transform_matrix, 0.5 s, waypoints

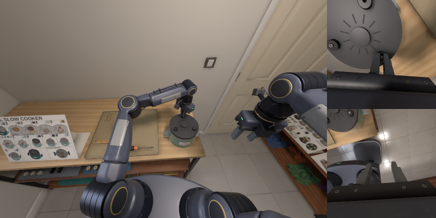R 282 -264 1222, 0 0 -100, 0 -100 0, 48. L 534 -71 1023, 0 0 -100, 67 74 0, 8. Base. Camera 52 8 1593, 67 8 -74, 11 -99 0
right matrix: 1.000 0.000 -0.002 0.282 0.000 -1.000 0.002 -0.264 -0.002 -0.002 -1.000 1.222; gripper: 0.048
left matrix: -0.739 0.673 0.002 0.534 0.673 0.739 0.004 -0.071 0.001 0.005 -1.000 1.023; gripper: 0.008
base: 0.000 0.000 0.000

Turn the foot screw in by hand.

right matrix: 1.000 0.000 -0.002 0.282 0.000 -1.000 0.001 -0.264 -0.002 -0.001 -1.000 1.222
left matrix: -0.581 0.814 0.003 0.534 0.814 0.581 -0.001 -0.071 -0.002 0.002 -1.000 1.023; gripper: 0.018
